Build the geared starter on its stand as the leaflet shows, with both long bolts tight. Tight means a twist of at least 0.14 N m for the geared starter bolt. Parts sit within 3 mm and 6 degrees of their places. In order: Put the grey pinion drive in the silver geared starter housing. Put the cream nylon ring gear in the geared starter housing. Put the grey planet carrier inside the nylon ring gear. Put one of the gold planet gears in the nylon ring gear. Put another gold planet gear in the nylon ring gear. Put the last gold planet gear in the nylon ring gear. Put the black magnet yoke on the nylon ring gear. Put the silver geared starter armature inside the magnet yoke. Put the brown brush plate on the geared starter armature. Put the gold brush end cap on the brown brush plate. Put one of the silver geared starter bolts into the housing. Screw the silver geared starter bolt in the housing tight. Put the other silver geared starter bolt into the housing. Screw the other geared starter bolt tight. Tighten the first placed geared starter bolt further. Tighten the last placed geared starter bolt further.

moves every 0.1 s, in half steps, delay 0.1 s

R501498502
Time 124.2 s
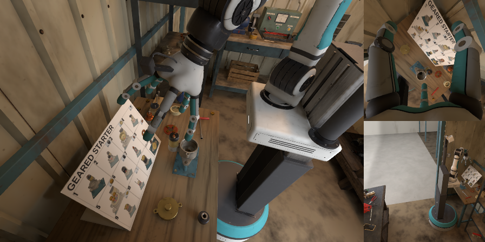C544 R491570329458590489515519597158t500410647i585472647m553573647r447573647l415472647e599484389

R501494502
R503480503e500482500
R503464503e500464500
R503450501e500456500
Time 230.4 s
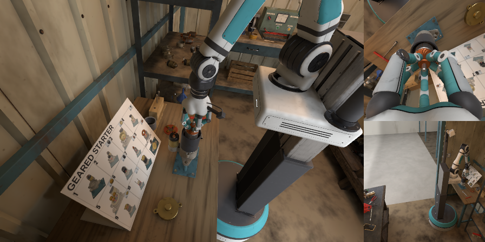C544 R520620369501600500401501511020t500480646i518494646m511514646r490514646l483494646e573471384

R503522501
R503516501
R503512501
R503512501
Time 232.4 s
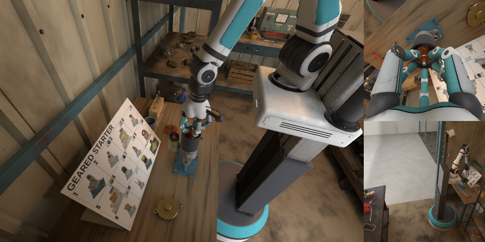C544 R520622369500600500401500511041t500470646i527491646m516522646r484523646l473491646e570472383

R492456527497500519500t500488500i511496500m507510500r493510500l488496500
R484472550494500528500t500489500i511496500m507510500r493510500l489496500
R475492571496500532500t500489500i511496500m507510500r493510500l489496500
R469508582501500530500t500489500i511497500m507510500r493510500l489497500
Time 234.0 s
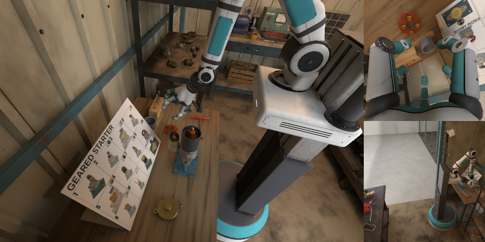C544 R499638415451587509414450509093t500445646i552483646m532544647r469544647l448483646e552483404

R500528506499502487500
R503510501500500494500
hold
hold
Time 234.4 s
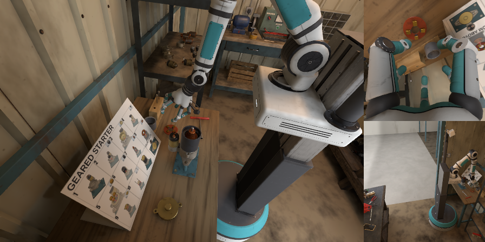C544 R498644416458590509410457510093t500445646i552483646m532544647r469544647l448483646e547488406

R501518502497500488500
R499542503495500476500
R495560504493500468500
R494564502493500466500
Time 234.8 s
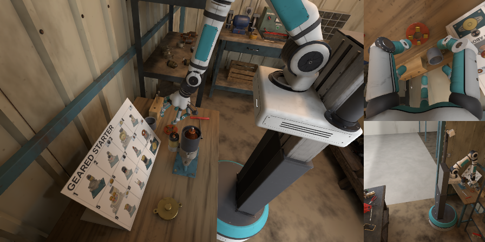C544 R498650416469595506406468511093t500445646i552483646m532544647r469544647l448483646e544491407

R496558502493500468500
R501548502496500474500
R501542502497500476500
R501540502496500480500
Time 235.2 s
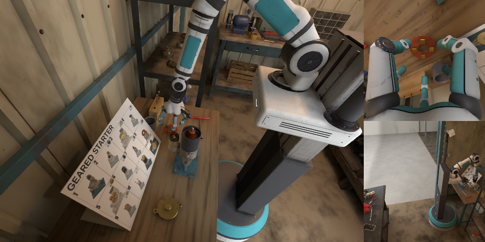C544 R498663416491600502401490512093t500445646i552483646m532544647r469544647l448483646e536502409

R501540502496500484500
R501528502
R501510502499500498500
hold
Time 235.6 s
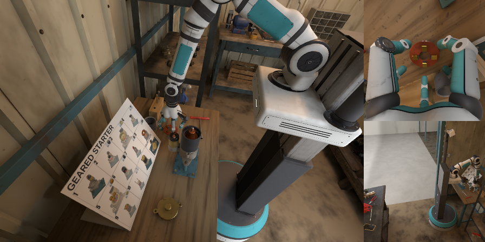C544 R498670416500600500401500512093t500445646i552483646m532544647r469544647l448483646e531511410

hold
R503514501
R503528501
R503532501
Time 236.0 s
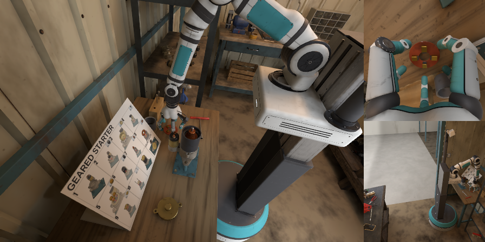C544 R498672416501600500401500512093t500445646i552483646m532544647r469544647l448483646e530512410

R503528501500500500500
R504522500
R503514501
hold
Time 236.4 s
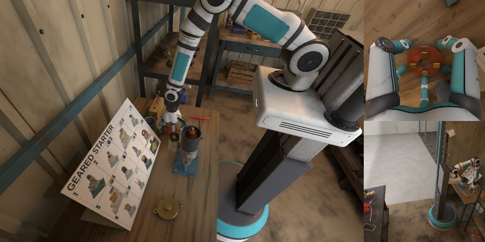C544 R498678416501600500401501512092t500445646i552483646m532543646r468543646l448483646e527518410

Rr499501500
hold
Rr499502500
Rt500502500i499501500m499499500r501499500l502501500
Rt500505500i495502500m497496500r503496500l505501500
hold
